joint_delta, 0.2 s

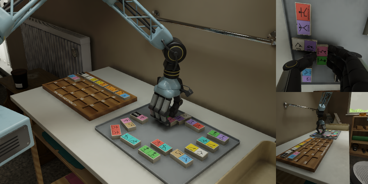R joints -12 61 -44 95 53 49 141, 725 -209 793, -3 1 -100, -96 28 3, 32, tips 0 -29 176, 30 27 178, 0 27 178, -30 27 178. Torso joints 504. Camera -145 -607 1365, 76 47 -44, 53 -85 1

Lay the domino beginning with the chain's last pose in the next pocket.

R497493495502495505503484t500518494i500491497m500491497r500491497
